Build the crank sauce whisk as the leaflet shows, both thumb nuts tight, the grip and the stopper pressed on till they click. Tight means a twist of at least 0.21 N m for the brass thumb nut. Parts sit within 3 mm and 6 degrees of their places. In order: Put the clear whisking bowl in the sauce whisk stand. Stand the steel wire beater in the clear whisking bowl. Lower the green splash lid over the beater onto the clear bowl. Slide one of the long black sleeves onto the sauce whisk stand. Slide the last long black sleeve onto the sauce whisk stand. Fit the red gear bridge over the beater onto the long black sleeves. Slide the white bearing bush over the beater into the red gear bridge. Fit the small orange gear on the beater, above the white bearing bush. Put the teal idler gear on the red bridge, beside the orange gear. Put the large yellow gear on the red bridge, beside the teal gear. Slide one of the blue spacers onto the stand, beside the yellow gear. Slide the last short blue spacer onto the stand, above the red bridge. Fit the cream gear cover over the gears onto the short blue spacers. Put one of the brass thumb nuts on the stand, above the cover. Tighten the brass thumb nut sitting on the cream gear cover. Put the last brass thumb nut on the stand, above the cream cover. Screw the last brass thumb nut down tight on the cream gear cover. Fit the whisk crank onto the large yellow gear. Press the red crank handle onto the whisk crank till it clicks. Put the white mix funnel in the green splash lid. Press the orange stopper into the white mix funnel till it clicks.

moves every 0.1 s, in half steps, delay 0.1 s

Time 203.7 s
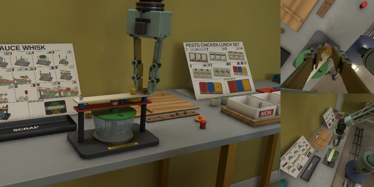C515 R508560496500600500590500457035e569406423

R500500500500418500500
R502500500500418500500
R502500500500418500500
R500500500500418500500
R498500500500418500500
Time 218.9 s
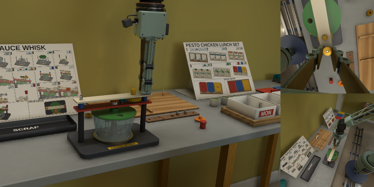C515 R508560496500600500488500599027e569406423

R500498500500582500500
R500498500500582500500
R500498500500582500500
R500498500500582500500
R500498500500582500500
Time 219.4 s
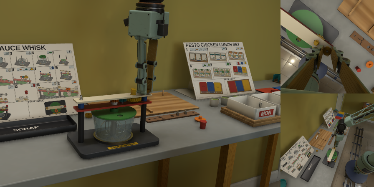C515 R508560496500600500559500581027e569406423

R500500500500582500500
R500500502500582500500
R500500502500582500500
R500500502500582500500
R500500500500582500500
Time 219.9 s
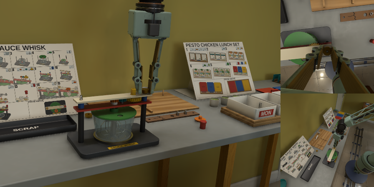C515 R508560496500600500599500511027e569406423

R500500500500582500500
R500500502500582500500
R500500502500582500500
R500500502500582500500
R500500500500582500500
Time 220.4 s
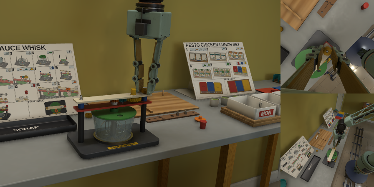C515 R508560496500600500585500447027e569406423

R500500500500582500500
R500500500500582500500
R500500502500582500500
R500500502500574500500
R500500500502560500500
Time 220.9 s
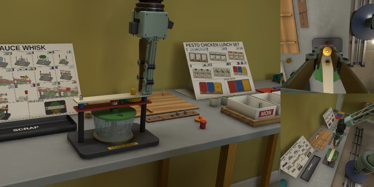C515 R508560496500600500527500404027e569406424

R500500500502538500500
hold
hold
hold
R500498500500502500510
R500498500500502500507
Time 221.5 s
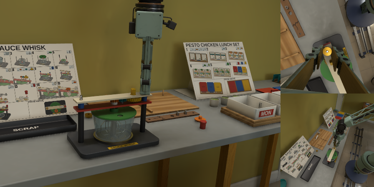C515 R508560496500600500499500400028e569406423

hold
hold
hold
hold
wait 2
R500478500500500500510
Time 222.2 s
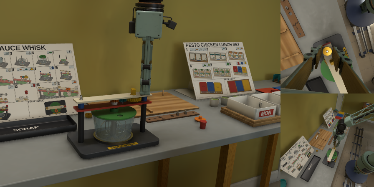C515 R508560496500600500499500400035e569406423

R499458502500498500500
R488444509500486500500
R470452522500472500500
R451474535498452500500
R436498547498438499500
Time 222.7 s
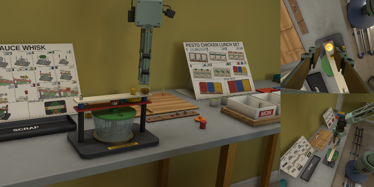C515 R505550498500600501508501400045e571404421

R427518555500430498500
R425526556500428500500
R427532555500426502500
R425538556501426504500
R425540554501428504500
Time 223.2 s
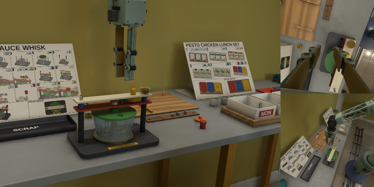C515 R488553511502600499564498423045e556413435

R425542556503428503500
R425544556503428503500
R427542553503428503500
R425542556503428503500
R427546553501428504500
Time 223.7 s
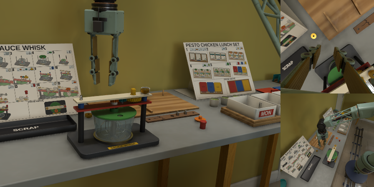C515 R469563525502600499597498478045e540426449

R439558544501440504500
R455574534503456505500
R474586519503476505500
R492586508
R500572500
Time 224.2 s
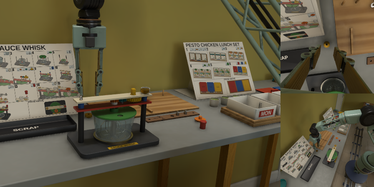C515 R455579535502600499597499524045e527441461

R502554500
R500530500502500501500
hold
hold
hold
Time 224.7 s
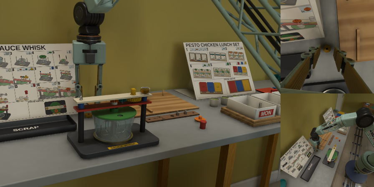C515 R455591535501600500597499525045e525444463

R500524500
R502544500
R500546500
R502526500
R500510500
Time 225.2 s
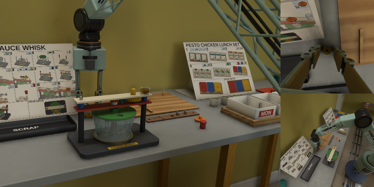C515 R455598535501600500597499525045e523447465

hold
hold
hold
hold
R500500500500500502460
R500500500500500502460
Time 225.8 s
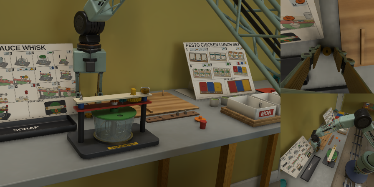C515 R455599535500600500597500525045e523447465

R500500500500500500460
R500500500500500500460
R500500500500500500468
hold
hold
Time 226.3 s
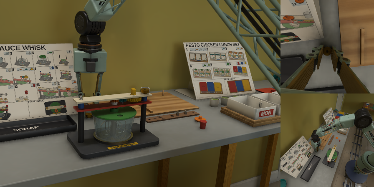C515 R455599535500600500597500525027e523447465

hold
R500480500
R500456500
R500434500
R500428498500498500500
R501426489500486498500
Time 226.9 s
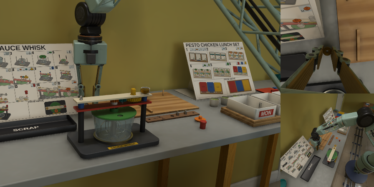C515 R455590535499600501597501525027e525443463

R501430479500470498500
R502446467500452498500
R503460456500436498500
R506470449500428498500
R505472447498428499500
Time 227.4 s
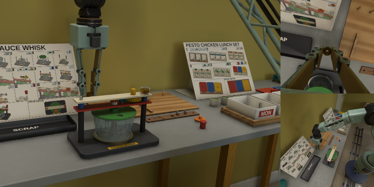C515 R456575527499600501580500560027e530435455

R504472450498428499500
R504472450498428499500
R504470450498428499500
R504470450498428499500
R506470449498426499500
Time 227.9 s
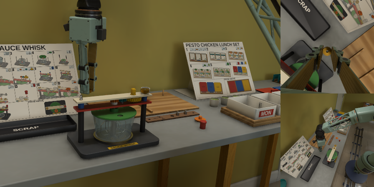C515 R457567514499600501526499597027e534427445

R506472449498426499500
R505470447498428499500
R503472448500428498500
R504470450500428498500
R504470450498428499500
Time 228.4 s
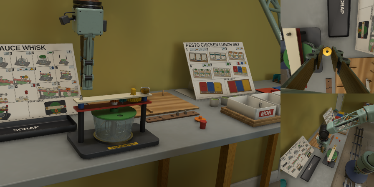C515 R459560500499600501460498592027e539420435

R504472450498428499500
R506474449498428499500
R506476449498428499500
R504476450498428499500
R504482450498426499500
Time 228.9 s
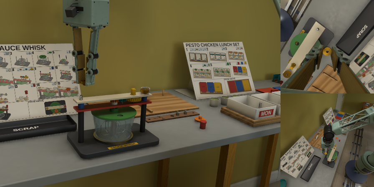C515 R460553487499600501412499548027e544414425

R504484450498426499500
R504486450498428499500
R506490449498428499500
R504490451498430499500
R505494453500434500500
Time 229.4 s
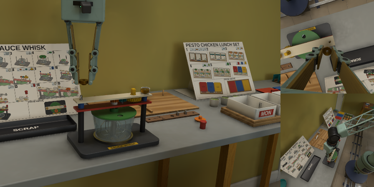C515 R461549474500600501401500483027e549410417

R503506464498448500500
R502514475498466500500
R501514489498484499500
hold
hold
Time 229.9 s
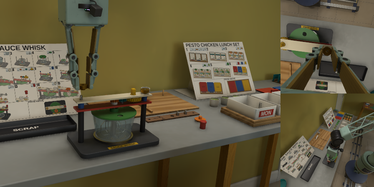C515 R462551467500600501413500451027e550409413

hold
R494518510
R489534515
R491536513
R497522505
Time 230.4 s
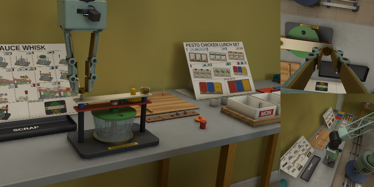C515 R460556469501600500413501451027e548410415

R500516500
R500514500
R500508500
hold
hold
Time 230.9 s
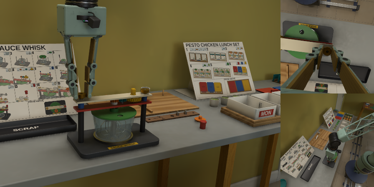C515 R460559469500600500413500451027e546411417

R500504500500522500500
R500504500500546500500
R500504500500566500500
R500504500500576500500
R500504500500582500500
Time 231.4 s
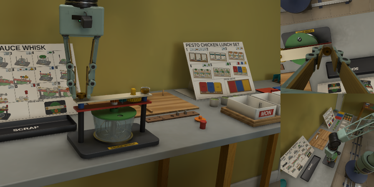C515 R460559469500600500401500484027e546411417

R500504500500584500500
R500504500500584500500
R500504500500584500500
R500504500500582500500
R500504500500582500500
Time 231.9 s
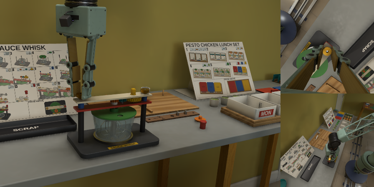C515 R460559469500600500417500556027e545412417

R500504500500584500500
R500504500500584500500
R500504500500582500500
R500504500500582500500
R500504502500584500500
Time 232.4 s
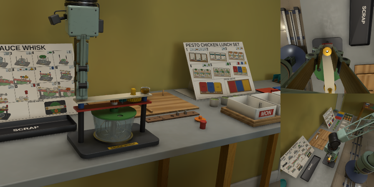C515 R460559469500600500477500597027e545412417

R500504502500584500500
R500504502500582500500
R500504500500582500500
R500504500500584500500
R500504502500584500500
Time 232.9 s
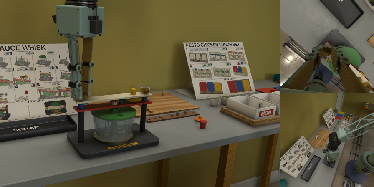C515 R460559469500600500549500587027e545412417

R500504502500582500500
R500504502500582500500
R500504500500584500500
R500504502500584500500
R500504502500582500500
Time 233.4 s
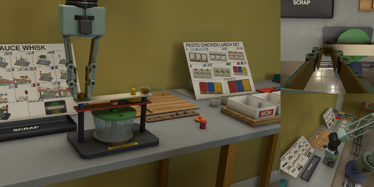C515 R460559469500600500595500530027e545412417

R500504502500582500500
R500504502500584500500
R500504500500584500500
R500504500500584500500
R500504500500582500500
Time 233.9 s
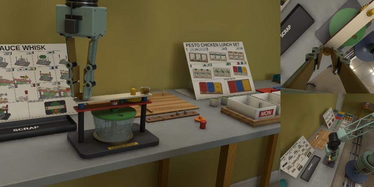C515 R460559469500600500591500458027e545412417

R500504502500582500500
R500504502500584500500
R500504500500584500500
R500504500500582500500
R500504500500582500500
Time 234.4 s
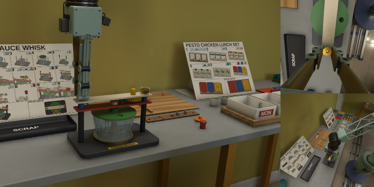C515 R460559469500600500538500407027e546412417

R500504500500582500500
R500504500500574500500
R500504500500560500500
R500504500500536500500
hold
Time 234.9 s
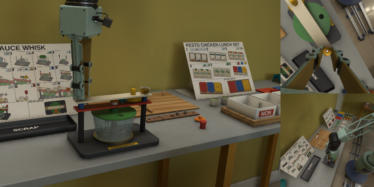C515 R460559469500600500476500403027e546411417

hold
hold
R500506502500500500510
R500506502500500500508
hold
hold
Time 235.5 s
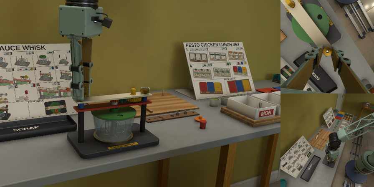C515 R460560469500600500474500404036e545412417

R501498498
hold
hold
hold
hold
hold
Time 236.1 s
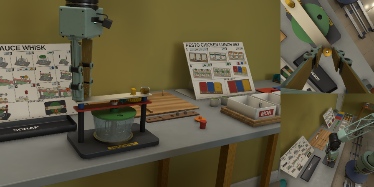C515 R460560469500600500474500404035e545412417

R500500500500478500500
R500500500500452500500
R499500502500432500500
R499498502500424500500
R500498500500420500500
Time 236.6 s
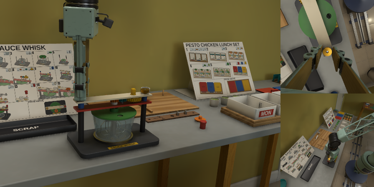C515 R460560469500600500510500400035e545412417

R500500498500418500500
R500500500500418500500
R498500500500418500500
R500498500500418500500
R500500500500418500500
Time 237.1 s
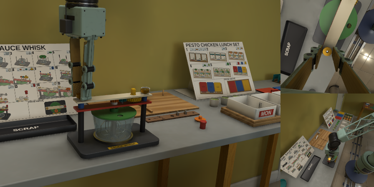C515 R460559469500600500575500434035e545412417

R500500500500418500500
R500500500500418500500
R500500500502418500500
R500500500502420500500
R500500498500420500500
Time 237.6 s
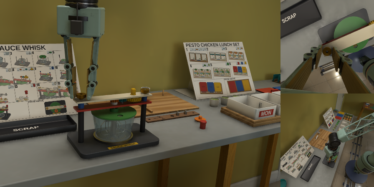C515 R460559469500600500600500503035e545412417

R500500500500418500500
R500500500500418500500
R500500500500418500500
R500500500500418500500
R500500500500418500500
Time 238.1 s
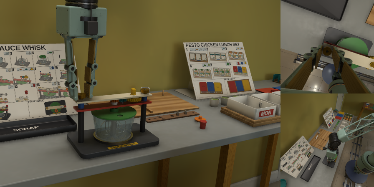C515 R460559469500600500572500570035e546412417

R500500500500418500500
R500500500500420500500
R500500500500420500500
R500500500502418500500
R500500500502418500500
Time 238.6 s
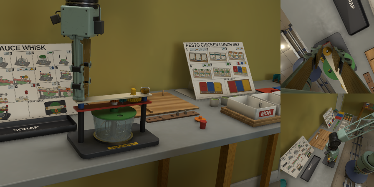C515 R460559469499600500505500600035e546412417

R500500500500418500500
R500500502500418500500
R500500500500418500500
R500500498500418500500
R500500500500418500500
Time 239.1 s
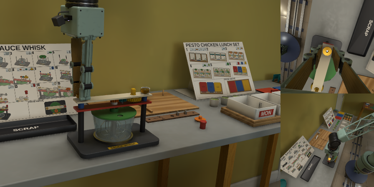C515 R460559469499600500436500577035e546412417

R500500500500420500500
R500498500502420500500
R500500500502418500500
R500500500500418500500
R500500502500418500500
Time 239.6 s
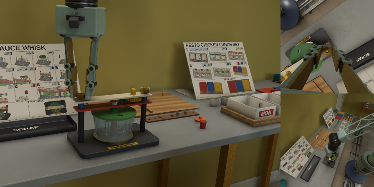C515 R460559469500600501401500512035e545411417

R500500500500420500500
R500500500500428500500
R500500500500442500500
R500500500500466500500
hold
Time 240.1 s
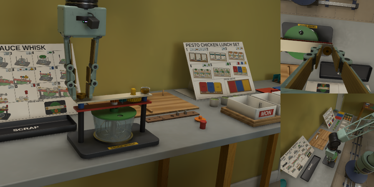C515 R460559469500600500413500450035e545412417

hold
hold
R500500500500502500465
hold
hold
hold
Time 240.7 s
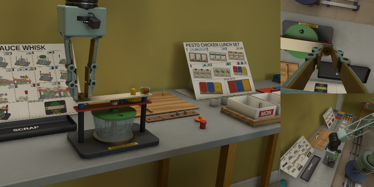C515 R460559469500600500413500451027e546412417

hold
hold
R500500500500522500500
R500500500500546500500
R500500500500566500500
R500500500500576500500
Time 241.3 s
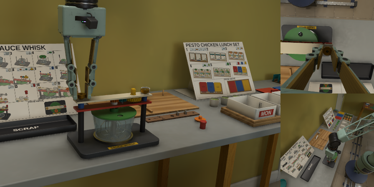C515 R460559469500600500406500465027e545412417

R500500500500582500500
R500500500500582500500
R500500500500582500500
R500500500500582500500
R500500500500582500500
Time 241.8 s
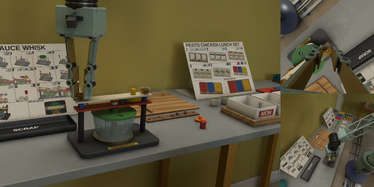C515 R460559469500600500407500536027e545412417

R500500500500582500500
R500500500500582500500
R500500500500582500500
R500500500500582500500
R500500500500582500500
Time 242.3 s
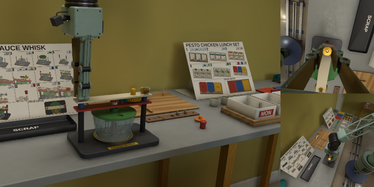C515 R460559469500600500463500593027e545412417

R500500500500582500500
R500500500500582500500
R500500500500582500500
R500500500500582500500
R500500500500582500500
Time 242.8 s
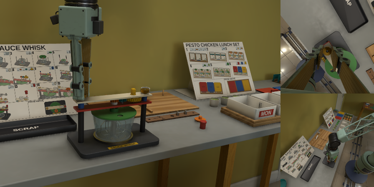C515 R460559469500600500529500596027e545412417

R500500500500582502500
R500500502500582500500
R500500502500582500500
R500500502500582500500
R500500500500582500500
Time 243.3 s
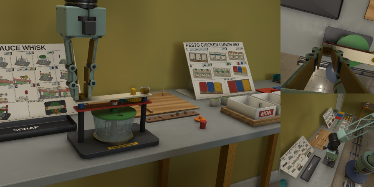C515 R460559469500600500587500550027e545412417

R500500500500580500500
R500500502502580500500
R500500502500582500500
R500500502500582500500
R500500502500582500500
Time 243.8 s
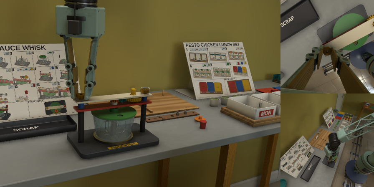C515 R460559469500600500598500478027e545412417

R500500502502582500500
R500500502502582500500
R500500502500582500500
R500500502500582500500
R500500502500582500500
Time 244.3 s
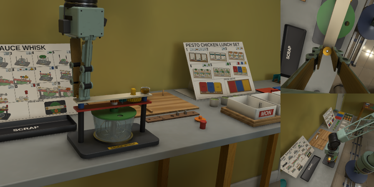C515 R460560469500600500557500418027e545412417

R500500502502582500500
R500500502502580500500
R500500500500572500500
R500500502500558500500
R500500500500534500500
